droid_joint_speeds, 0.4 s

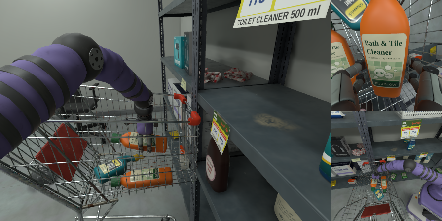R joints -18 65 1 64 13 36 -28, 714 253 742, 21 22 -95, 78 55 31, 74, tips 18 -46 147, 18 44 147, -18 44 147, -18 -46 147. Torso joints 485. Camera 187 -272 1204, 73 56 -39, 60 -80 -4

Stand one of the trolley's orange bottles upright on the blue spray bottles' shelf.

[0.04, -0.28, 0.05, 0.44, 0.27, -0.58, 0.30, 0.53, 0.000, 0.000, 0.000, 0.000, 0.000, 0.000, 0.000, 0.000, 0.000, 0.000, 0.000, 0.000, 0.000]
